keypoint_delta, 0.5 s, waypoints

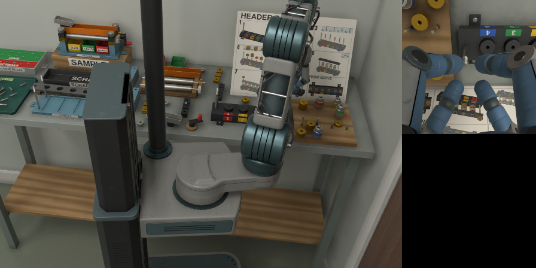R 309 803 1193, 0 100 0, -63 0 78, 26, tips 0 -23 157, 23 0 156, 0 23 156, -22 0 156. Base. Camera 963, 2 65 76, 100 -3 0

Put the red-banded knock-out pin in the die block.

R610546468493501507506501492t500506499i492500499m500491499r508500499 B500500500
